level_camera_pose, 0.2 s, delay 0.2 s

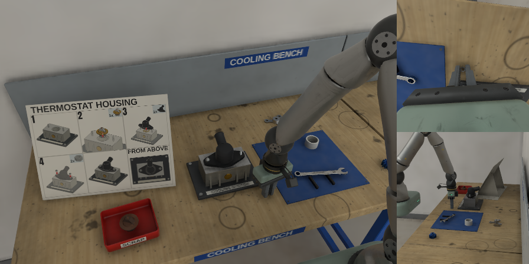R 211 788 612, 0 100 1, -90 0 -44, 12. Camera 1657, -1 66 75, 100 1 0
R553697403500600501410500456012

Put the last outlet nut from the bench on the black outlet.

R552685404499600501451500413000
